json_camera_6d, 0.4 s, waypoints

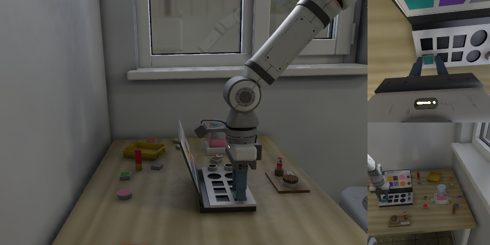R 127 155 723, 2 97 25, -3 -25 97, 34. Base. Camera 377, -2 -97 -25
{"arm": {"position": [0.127, 0.155, 0.723], "rotation": [-0.999, 0.028, -0.027, -0.033, -0.253, 0.967], "gripper": 0.034}, "base": [0.000, 0.000, 0.000]}

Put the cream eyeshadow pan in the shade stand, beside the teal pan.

{"arm": {"position": [0.080, 0.098, 0.853], "rotation": [-0.969, 0.082, -0.234, -0.247, -0.245, 0.938], "gripper": 0.046}, "base": [0.000, 0.000, 0.000]}
